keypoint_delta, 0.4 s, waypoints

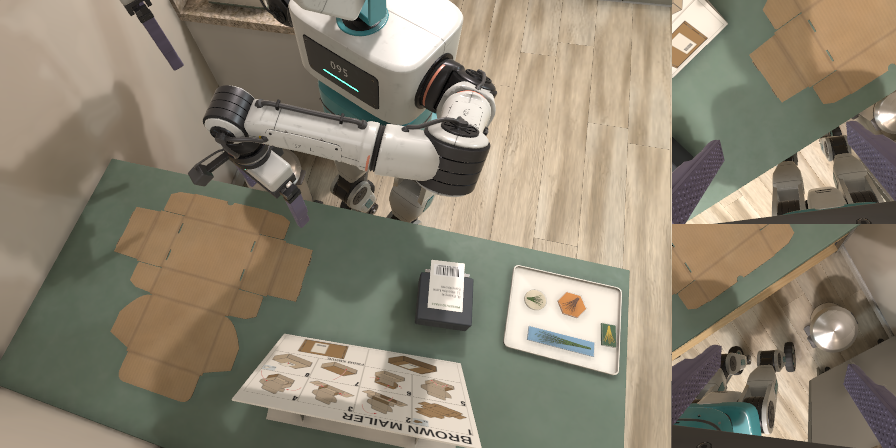R -451 641 716, 8 99 -10, -54 13 83, 128. L -193 698 356, 0 100 0, -74 0 67, 128. Base. Camera 1023, -10 91 39, 99 11 0

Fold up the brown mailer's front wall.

R469553552511473473554512487 L500500500500501500500500500 B500500500
